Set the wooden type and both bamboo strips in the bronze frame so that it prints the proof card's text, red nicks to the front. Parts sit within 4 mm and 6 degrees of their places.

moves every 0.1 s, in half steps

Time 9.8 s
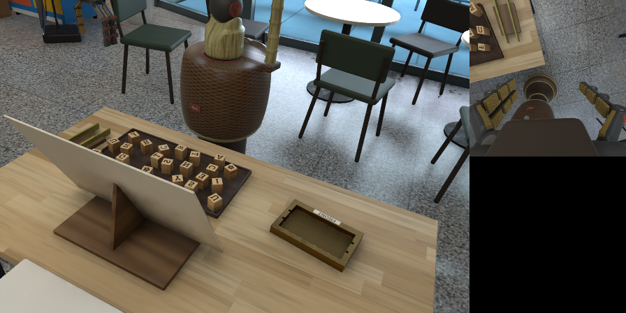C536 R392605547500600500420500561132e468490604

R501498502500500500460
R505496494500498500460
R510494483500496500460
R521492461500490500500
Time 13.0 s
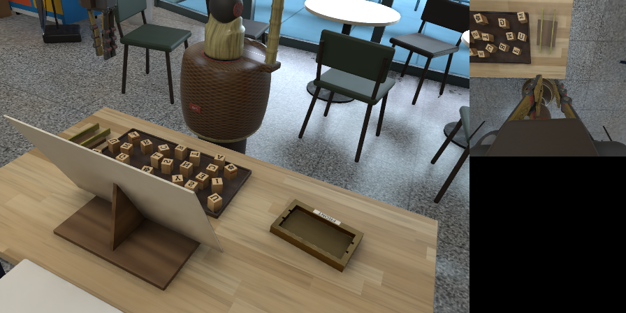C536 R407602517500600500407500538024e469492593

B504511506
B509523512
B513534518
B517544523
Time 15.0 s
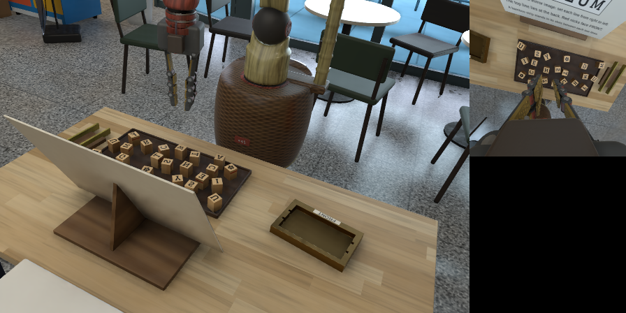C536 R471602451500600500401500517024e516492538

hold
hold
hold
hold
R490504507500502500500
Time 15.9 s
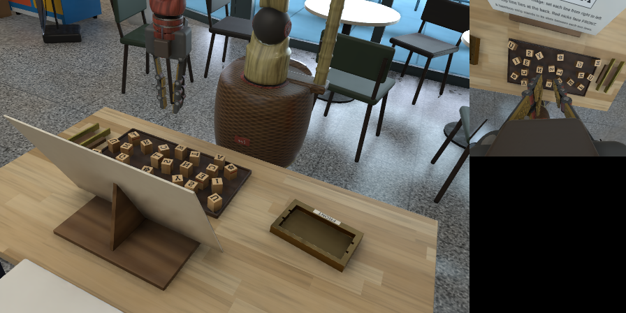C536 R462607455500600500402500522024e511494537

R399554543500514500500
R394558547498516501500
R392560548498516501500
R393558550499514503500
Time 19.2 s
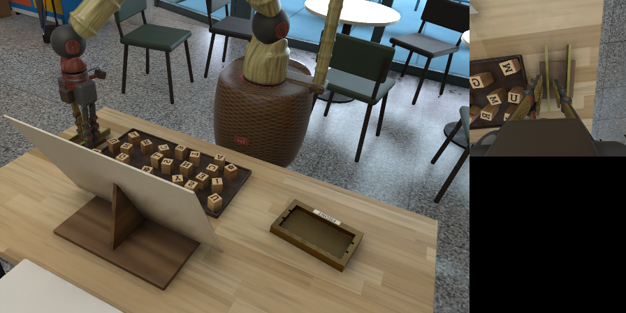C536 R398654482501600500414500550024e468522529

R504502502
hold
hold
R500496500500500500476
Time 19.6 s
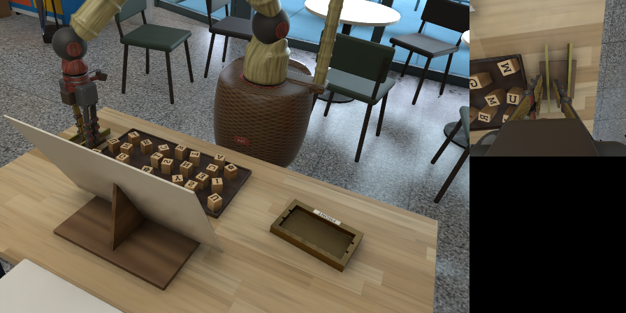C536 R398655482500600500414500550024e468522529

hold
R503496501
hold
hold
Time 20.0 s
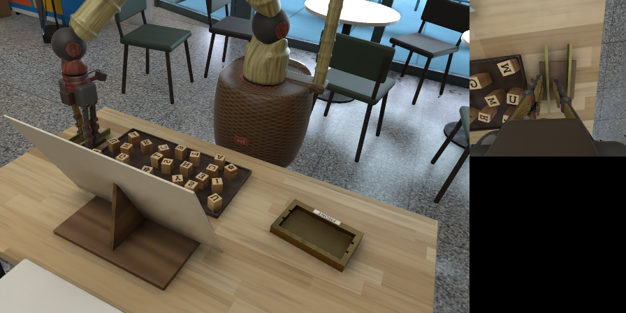C536 R398655482500600500414500550021e468522529

hold
hold
hold
hold
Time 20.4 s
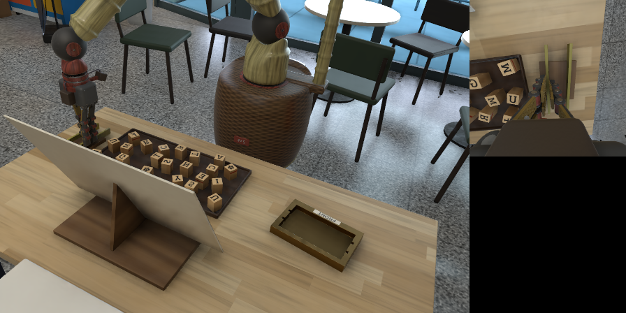C536 R398655482500600500414500550006e468522529

hold
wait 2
R503492501
R503486501
R501476502
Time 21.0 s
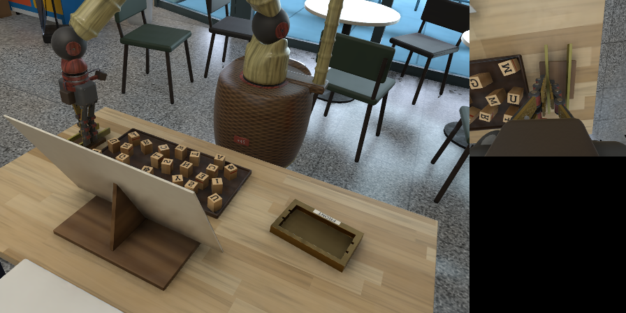C536 R398654482500600500414500550005e469521529

R502466503
R504450502
R509440499500498500500
R528448488500494500500
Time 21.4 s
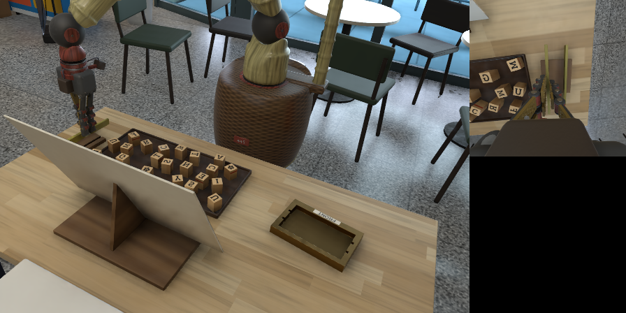C536 R398646482500600500414500550005e472517532

R553466475502486499500
R579476460500478500500
R600480448500474500500
R614482443500470500500
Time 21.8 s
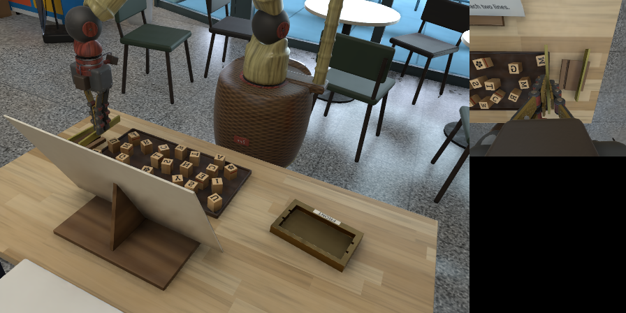C536 R414639473499600500407499537005e482510530

R620484441501468497500
R620486438499468498500
R620490438499468498500
R622492440499466498500
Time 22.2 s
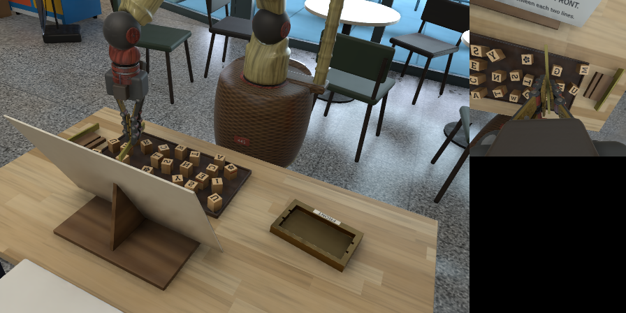C536 R437637461499600500401499517005e495506526

R620492441501466497500
R619492440501468497500
R619496440499468498500
R619498440499466498500
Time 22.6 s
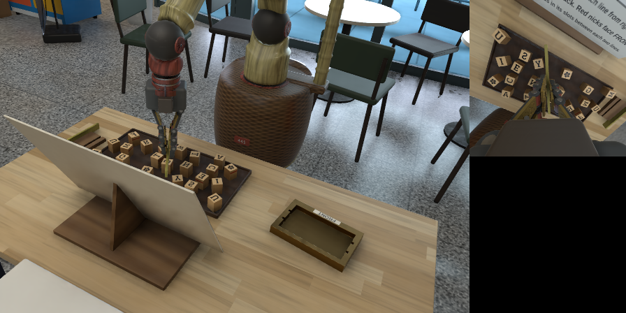C536 R466636446499600501401499489005e506504522

R619498440498466497500
R619498440498468497500
R619500440501468497500
R619502440501468497500
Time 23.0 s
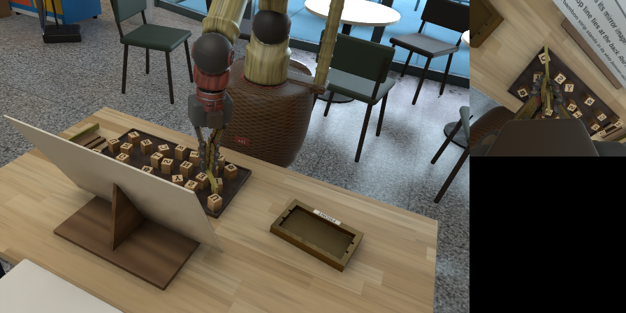C536 R492636433499600501406499465005e517505515

R618504438499468498500
R617504441498466497500
R616504439498466497500
R616506439499468498500
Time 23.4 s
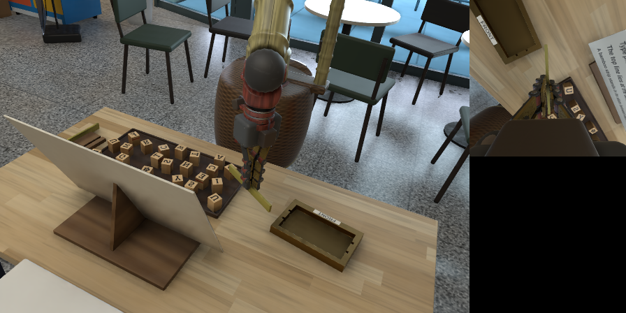C536 R514638421499600501416500445005e527510507

R616508439499468498500
R611510442498468497500
R603512448498472497500
R586514455499476498500
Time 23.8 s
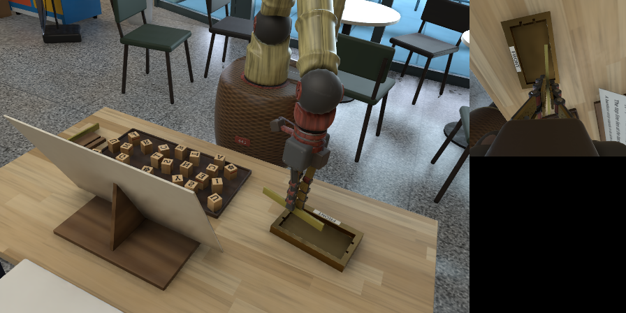C536 R542641407499600501433500426005e538517497

R568516465497480499500
R545524476498488497500
R524526488498492497500
R508526497
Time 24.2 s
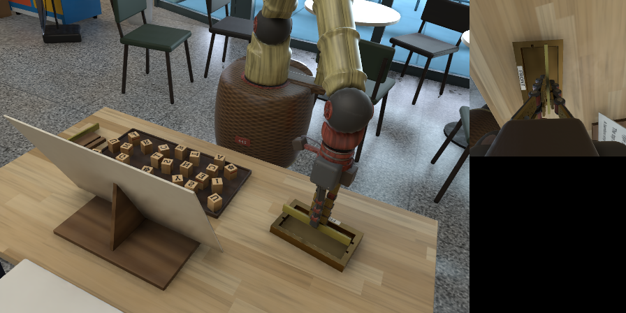C536 R553646401500600501442501419005e543523492

R500518500
R499508503
R499500503
hold
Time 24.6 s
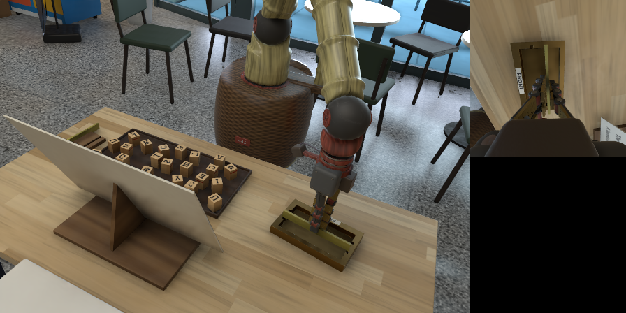C536 R553649401500600500442500419005e543524491

hold
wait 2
R495496503
hold
hold
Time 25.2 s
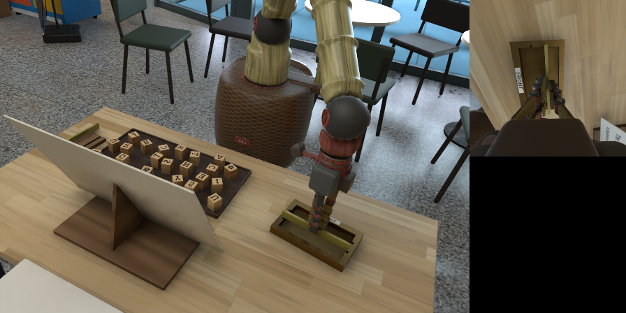C536 R553649401500600500442500419005e543524491

R498496504
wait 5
R501498502
R503500501498502501500
R504502502
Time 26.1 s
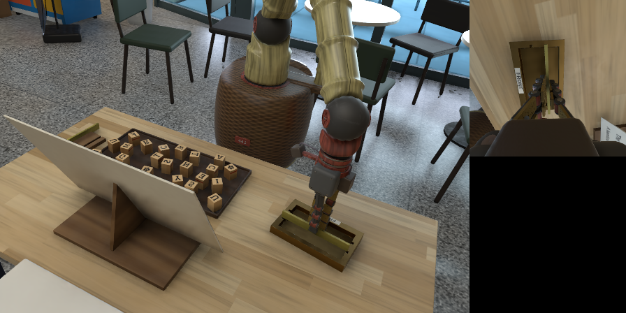C536 R553650400500600500441500419005e543524491

R502502503500500500500
R498502501
R497502499
R499500503
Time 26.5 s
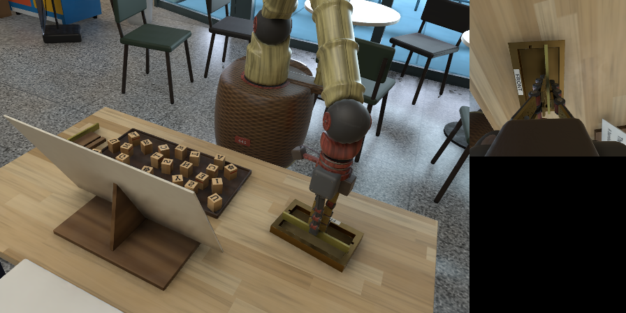C536 R553651400500600500441500419005e543525490

R501500504
R501502504
R498502501
R498506501
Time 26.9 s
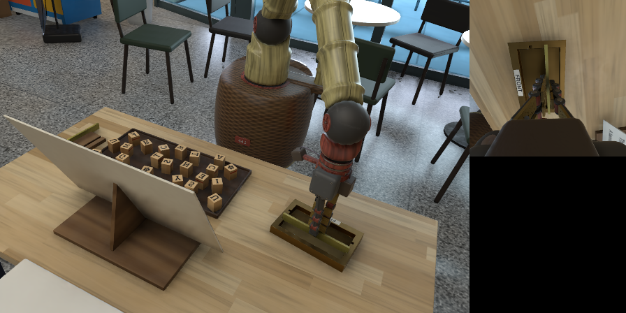C536 R553652400500600500441500419005e543526490

R497508502
R498508504
R499504503
R499500503
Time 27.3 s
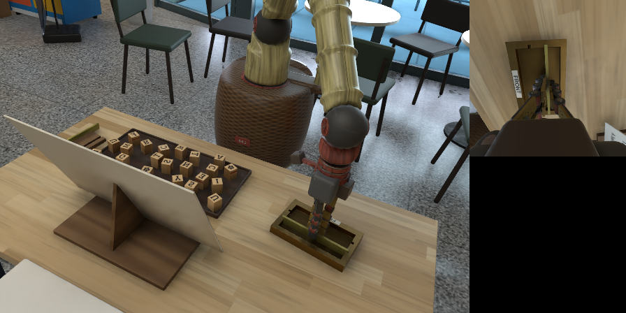C536 R553654401500600500441500419005e543527489

hold
hold
R499498503500500500514
hold
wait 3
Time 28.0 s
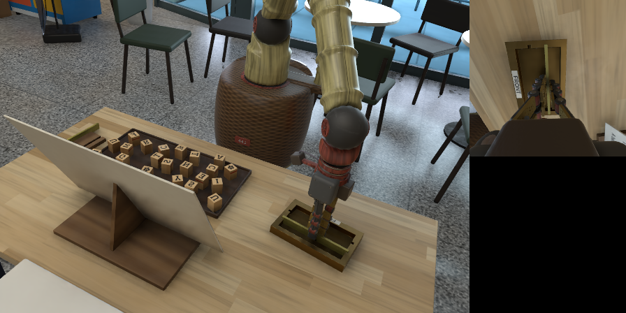C536 R553655401500600500441500419010e543527489

hold
hold
hold
hold
hold
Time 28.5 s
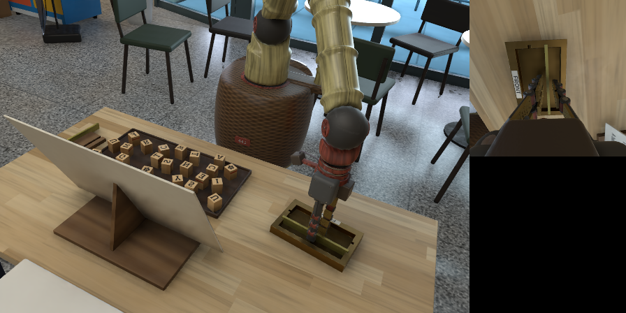C536 R553655401500600500441500419020e543527489

R498482501
R495468503500500500504
R480460514500504500500
R459462526500510500500
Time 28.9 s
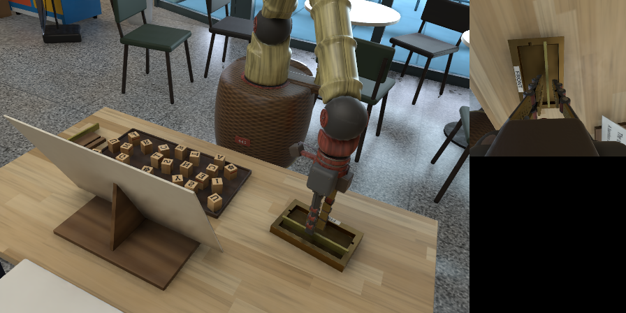C536 R551649402500600500440500420020e542524491

R430466539500518500500
R404470552500524500500
R388474560500528500500
R382476565500530500500
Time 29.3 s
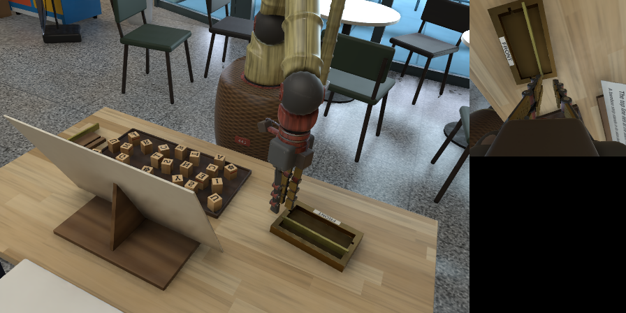C536 R533644411500600500428500431024e533515500

R379482567501532502500
R377484565501532502500
R379486567501532502500
R379486567501530502500
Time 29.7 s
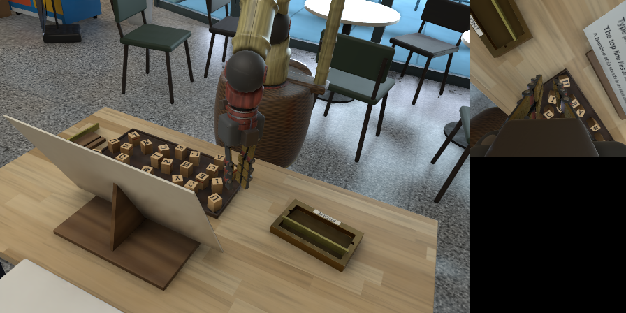C536 R503641427501600499412500452024e522508510

R379488567501530502500
R377490565501532502500
R377492565501532502500
R379492567501530502500
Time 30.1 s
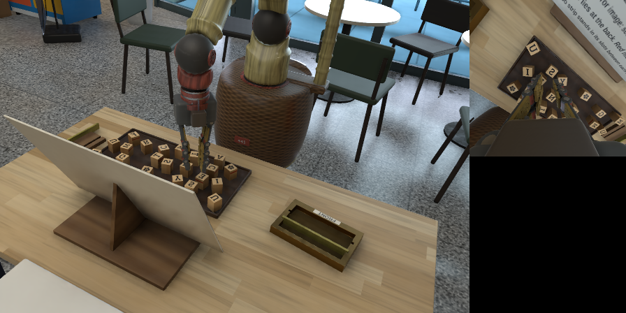C536 R480639439501600499404500471024e511505518

R376494567501530502500
R376494567502532503500
R376498567502532503500
R377498565501532502500
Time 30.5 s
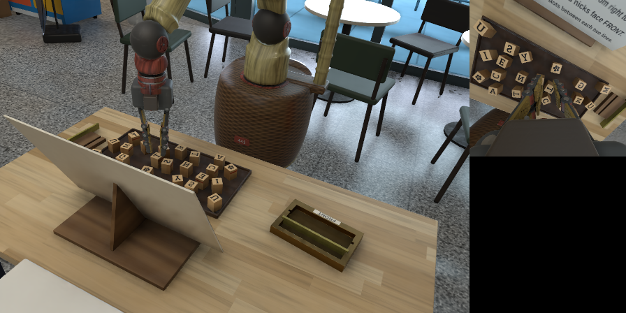C536 R454638453500600499400500494024e500505524

R377500565501530502500
R376500567501530502500
R376502567501532502500
R376502564501532502500
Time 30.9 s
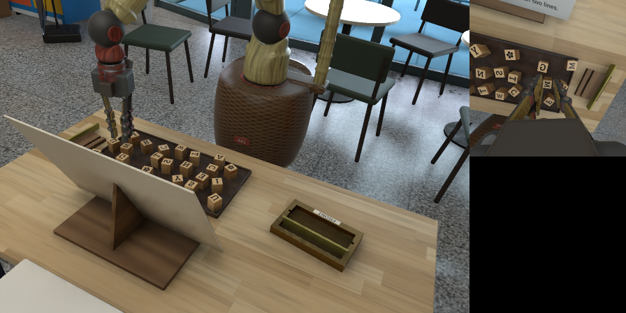C536 R424639469501600499402501521024e488508528

R379506564502530503500
R381510563502530503500
R392510558501528502500
R404512552501524502500
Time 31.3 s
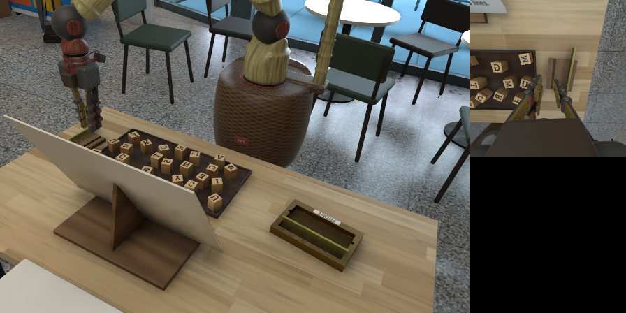C536 R399642482501600500409501541024e474514532

R424514541501520504500
R441514531501516504500
R465512520501510502500
R482510510501504502500
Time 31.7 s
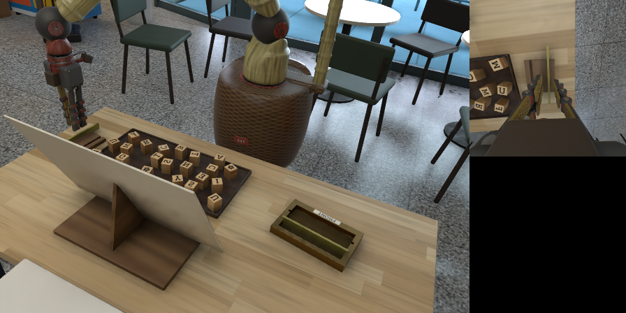C536 R388646488501600500413501550024e466519533

R495506503
hold
hold
hold
hold
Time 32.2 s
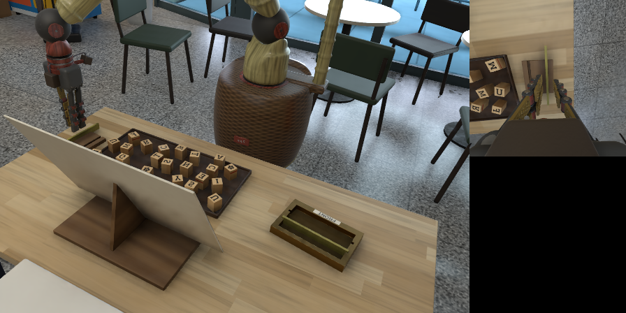C536 R387646488500600500413500550024e465520533

hold
R506496498
hold
hold
hold
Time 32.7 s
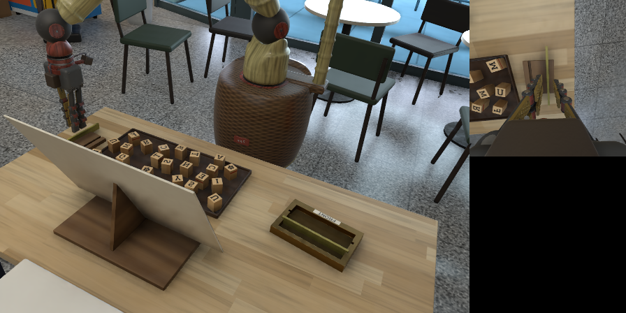C536 R388646488500600500413500550024e465520533

hold
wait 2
R504508502
R502520503
R502532503
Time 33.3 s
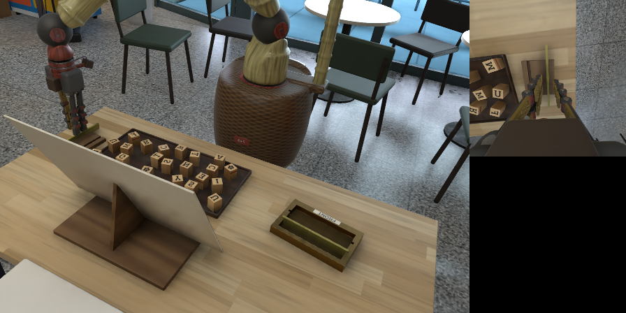C536 R388650488500600500413500550024e464521533

R500534500
R503526501
R503510501
R503500501
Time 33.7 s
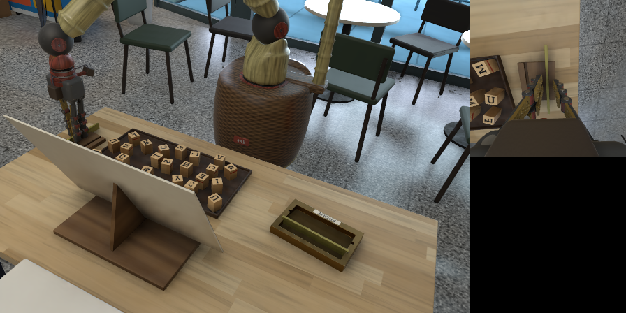C536 R388655488500600500413500550024e463524532

hold
hold
R503496501500500500476
hold
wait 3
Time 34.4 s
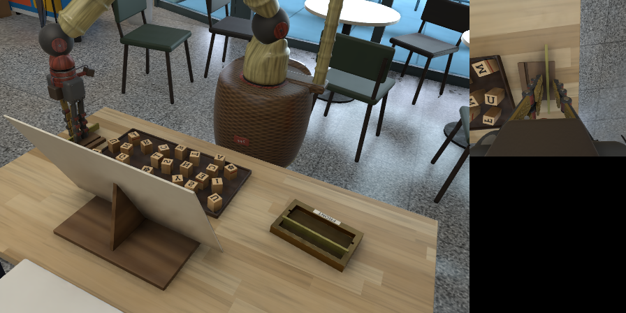C536 R388655488500600500413500550022e462524532

hold
hold
hold
hold
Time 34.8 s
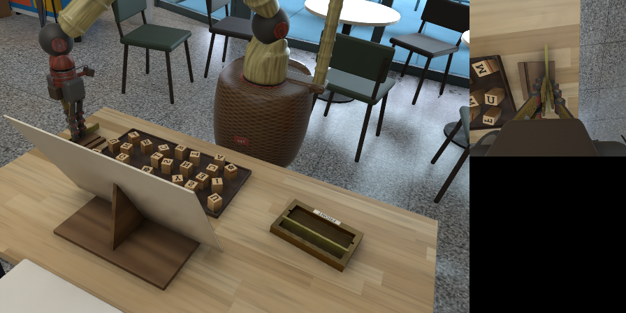C536 R388655488500600500413500550006e462524532

hold
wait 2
R501490502
R501484502
R503476501
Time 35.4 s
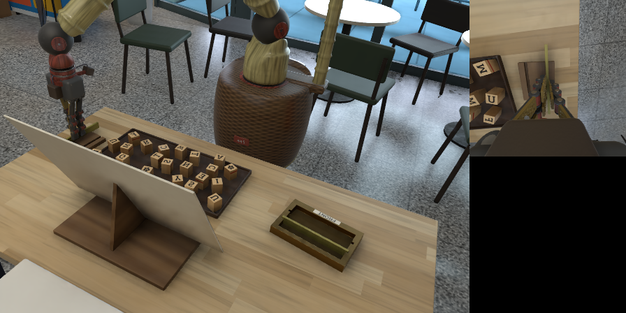C536 R388654488500600500413500550005e463524532

R504466502
R503450501
R509440499
R529450489500494500500
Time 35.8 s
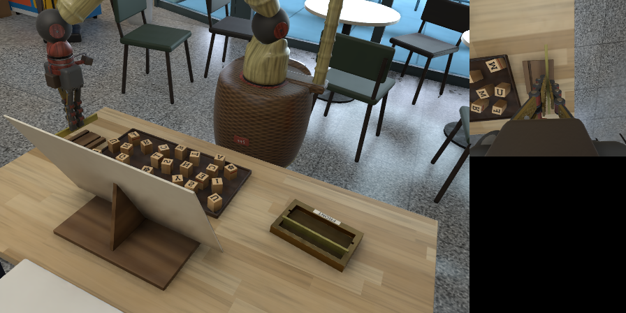C536 R388645488500600500413500550005e466519534

R554466477500488500500
R581478463500480500500
R602480454500474500500
R616482449499472498500
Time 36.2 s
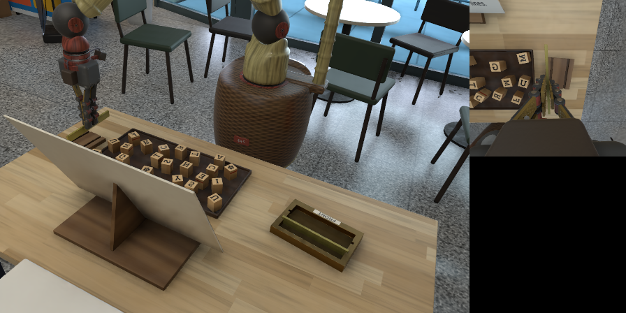C536 R404640480499600500407499537005e477512532

R621484446501470497500
R622488444501470497500
R621488443499470498500
R622490444499470498500
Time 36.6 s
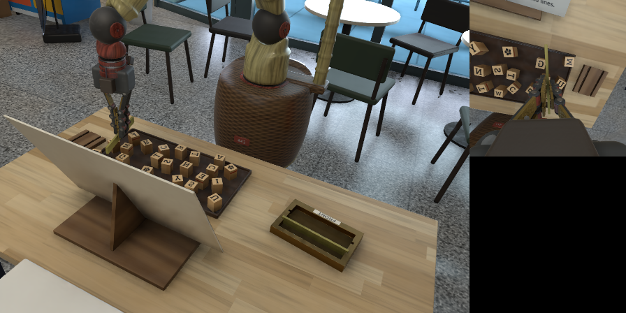C536 R430637468499600500401499516005e491506529

R623492446501470497500
R622494444501470497500
R621494443499470498500
R622496444499470498500
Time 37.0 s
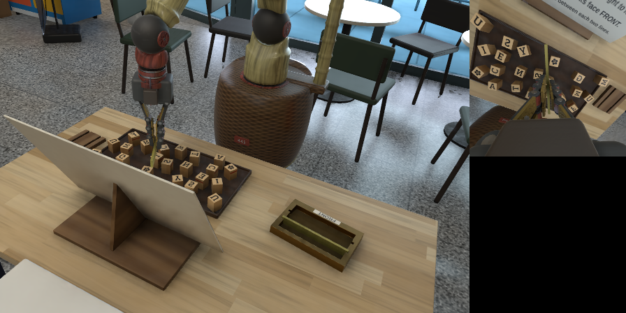C536 R453636457499600501400499496005e503503526

R621496446498470497500
R621498446499470496500
R619500444501470497500
R619500444499470498500
